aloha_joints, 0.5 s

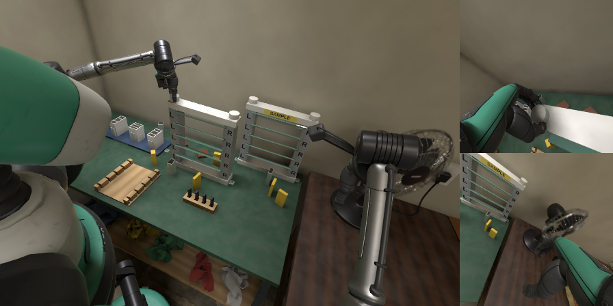R joints 74 31 -35 91 49 -97 18, 597 -176 361, 1 -2 -100, 96 27 1, 66, tips 15 6 125, 23 87 126, 6 87 126, -10 40 66, -21 39 60. L joints 113 82 -90 105 55 -102 88, 474 501 342, 9 3 -99, -31 -95 -6, 30, tips 16 -24 124, 24 -70 125, 6 -69 124, -10 -43 56, -22 -42 51. Torso joints 255. Base. Camera 159 -281 721, 50 61 -62, 82 -57 10
[1.967, 1.428, -1.576, 1.841, 0.959, -1.774, 1.536, 0.31, 0.016, -0.024, 0.124, 0.024, -0.070, 0.125, 0.006, -0.069, 0.124, -0.010, -0.043, 0.056, -0.022, -0.042, 0.051, 1.300, 0.548, -0.603, 1.593, 0.863, -1.694, 0.317, 0.68, 0.015, 0.006, 0.125, 0.023, 0.087, 0.126, 0.006, 0.087, 0.126, -0.010, 0.040, 0.066, -0.021, 0.039, 0.060, 0.255, 0.000, 0.000, 0.000]

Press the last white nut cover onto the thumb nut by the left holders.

[1.939, 1.435, -1.595, 1.841, 0.955, -1.744, 1.552, 0.16, 0.019, -0.058, 0.111, 0.022, -0.051, 0.120, 0.005, -0.053, 0.119, -0.011, -0.043, 0.056, -0.022, -0.042, 0.051, 1.309, 0.539, -0.609, 1.581, 0.859, -1.694, 0.316, 0.68, 0.015, 0.007, 0.125, 0.024, 0.087, 0.126, 0.006, 0.087, 0.126, -0.010, 0.040, 0.065, -0.021, 0.039, 0.060, 0.254, 0.000, 0.000, 0.000]
